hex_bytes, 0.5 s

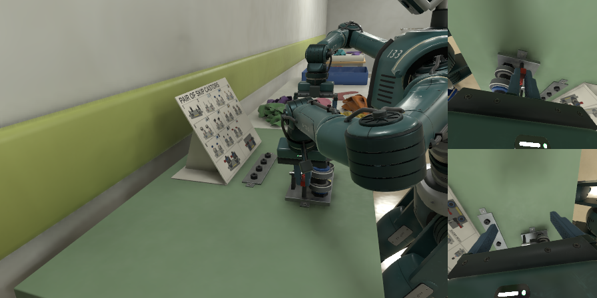R 296 289 1093, 0 100 0, 94 0 -34, 110. L 186 362 762, 14 92 37, -94 0 34, 11. Base. Camera 1290, -1 34 94, 100 4 0

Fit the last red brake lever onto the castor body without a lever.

8008008008008008000008247FF8587FF80C803FFF800800800
